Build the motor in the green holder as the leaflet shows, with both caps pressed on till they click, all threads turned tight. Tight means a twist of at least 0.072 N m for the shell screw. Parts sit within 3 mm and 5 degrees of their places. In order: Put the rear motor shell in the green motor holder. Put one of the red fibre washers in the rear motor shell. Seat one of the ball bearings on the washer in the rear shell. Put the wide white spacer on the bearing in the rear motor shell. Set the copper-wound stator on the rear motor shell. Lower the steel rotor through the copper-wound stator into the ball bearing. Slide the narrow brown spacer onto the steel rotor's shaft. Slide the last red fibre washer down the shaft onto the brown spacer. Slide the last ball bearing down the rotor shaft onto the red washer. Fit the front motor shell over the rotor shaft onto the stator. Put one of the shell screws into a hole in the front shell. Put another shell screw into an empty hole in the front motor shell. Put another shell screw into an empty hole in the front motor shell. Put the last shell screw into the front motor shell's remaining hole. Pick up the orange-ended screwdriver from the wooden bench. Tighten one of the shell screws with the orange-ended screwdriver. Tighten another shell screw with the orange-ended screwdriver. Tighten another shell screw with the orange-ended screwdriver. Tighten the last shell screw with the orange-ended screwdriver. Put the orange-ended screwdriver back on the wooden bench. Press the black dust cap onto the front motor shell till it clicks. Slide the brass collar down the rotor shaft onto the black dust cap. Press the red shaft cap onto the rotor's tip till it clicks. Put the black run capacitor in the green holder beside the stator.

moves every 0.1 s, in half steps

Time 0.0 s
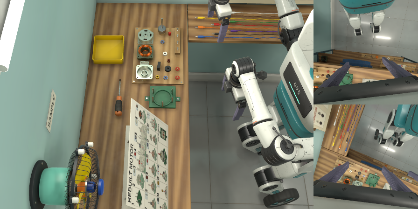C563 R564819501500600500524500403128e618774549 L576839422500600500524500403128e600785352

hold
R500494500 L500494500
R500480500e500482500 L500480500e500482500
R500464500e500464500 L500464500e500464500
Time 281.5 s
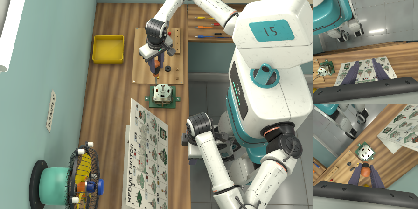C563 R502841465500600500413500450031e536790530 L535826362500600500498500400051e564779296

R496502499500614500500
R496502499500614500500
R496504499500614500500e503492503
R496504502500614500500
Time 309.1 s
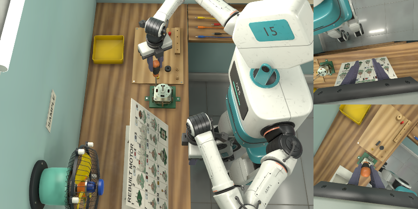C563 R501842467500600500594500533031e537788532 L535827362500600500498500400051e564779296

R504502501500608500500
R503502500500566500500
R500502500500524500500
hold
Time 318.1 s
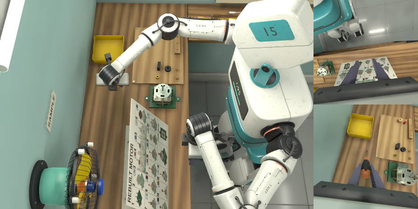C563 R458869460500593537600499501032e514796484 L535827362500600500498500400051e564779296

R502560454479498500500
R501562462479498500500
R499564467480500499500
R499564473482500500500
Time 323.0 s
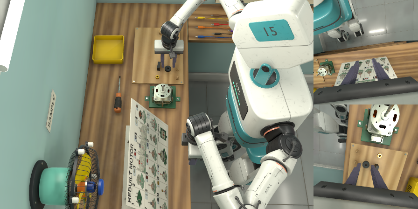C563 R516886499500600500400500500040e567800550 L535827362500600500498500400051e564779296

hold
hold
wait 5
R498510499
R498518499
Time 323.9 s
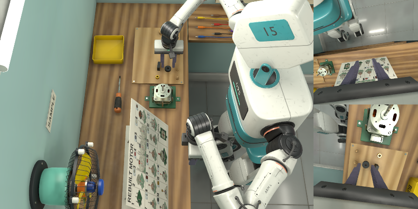C563 R516887499500600500400500501040e567800550 L535826362500600500498500400051e564779296

R500526500
R502528501
R500522500
R500516500
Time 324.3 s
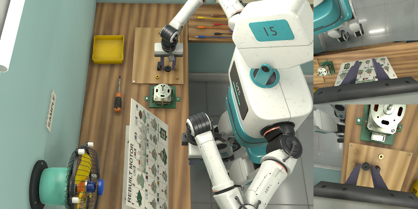C563 R516892499500600500400500501040e565801550 L535826363500600500498500400051e564779296

hold
hold
hold
R500500500500500500479
hold
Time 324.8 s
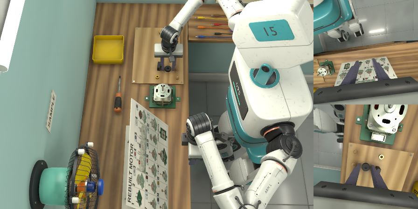C563 R516893499500600500400500501040e565801550 L535826362500600500498500400051e564779296

hold
hold
hold
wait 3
R500490500
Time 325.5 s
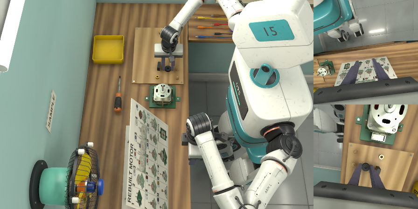C563 R516893499500600500400500501030e565801550 L535827362500600500498500400051e564779296

R500478500
R498460496
R498446487
R495440466
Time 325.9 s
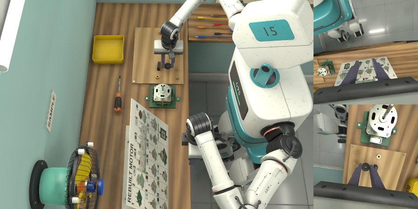C563 R515883497500600500400500501030e566800550 L535826363500600500498500400051e564779296

R490438447e462488486 Le500502500
R487438433e445486479
R486438427e437486472
R486440424498500499500e435484465
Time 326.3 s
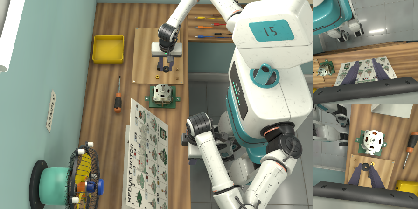C563 R513871484500600501400500501030e555798545 L535826362500600500498500400051e564779296

R486442424e433478458
R486450424
R486460424
R490476441
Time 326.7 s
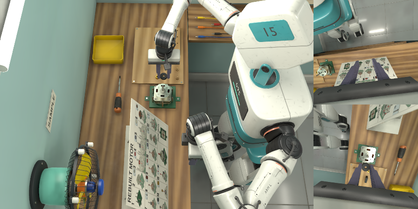C563 R510860467500600500400500501030e541793536 L535827362500600500498500400051e564779296

R493490462
R494498482
hold
R500500500
hold
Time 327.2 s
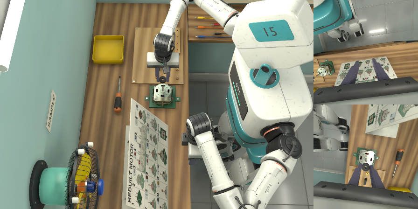C563 R509859462500600500400500501030e537793532 L535826363500600500498500400051e564779296

hold
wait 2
R500504487
R500510476
R500518476
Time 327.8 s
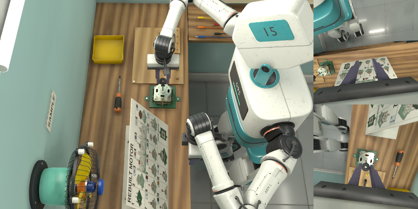C563 R509860460500600500400500501030e535793530 L535826363500600500498500400051e564779296

R500522487
R501524496
R501528498
R500538500
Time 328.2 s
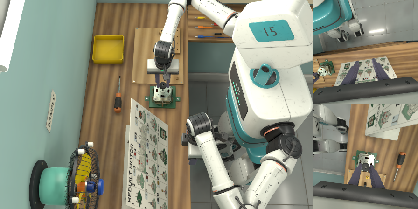C563 R509865458500600500400500501030e534795529 L535826363500600500498500400051e564779296

R500546500
R500544500
R500538500
R500528500
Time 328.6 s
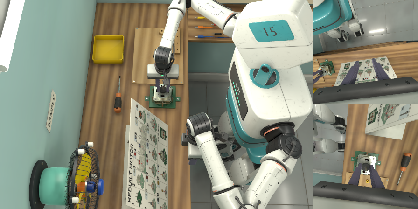C563 R509875458500600500400500501030e533799528 L535826363500600500498500400051e564779296

R500522500
R500524500
R500528500
R500530500
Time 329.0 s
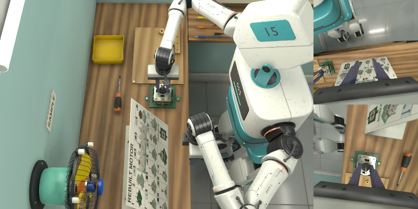C563 R509875458500600500400500501030e533799528 L535826362500600500498500400051e564779296

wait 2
R500526500
R500520500
R500512500e500498500
R500504500e500494500
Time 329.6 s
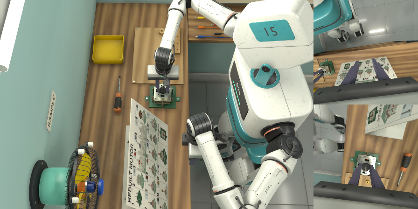C563 R509875458500600500400500501030e533799528 L535826362500600500498500400051e564779296

R500500500
R500496500
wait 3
R500498500500500500510
hold
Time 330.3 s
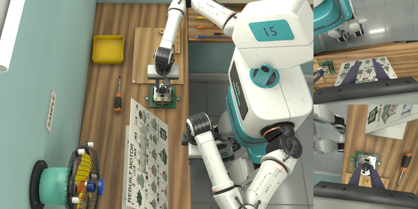C563 R509875458500600500400500501030e533798529 L535826362500600500498500400051e564779296

hold
hold
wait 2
R500502500
hold
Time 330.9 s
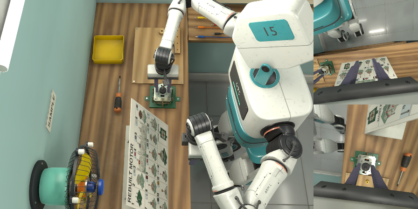C563 R509875458500600500400500501040e533798529 L535826363500600500498500400051e564779296

hold
hold
R501490498
R501476498
R500458500
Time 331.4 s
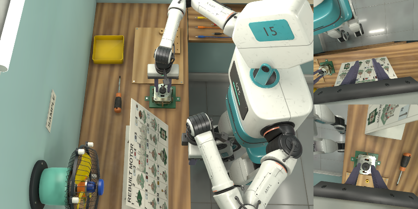C563 R509872458500600500400500501040e533797529 L535826363500600500498500400051e564779296

R498446506500500500489
R495448524
R492464546
R487492568
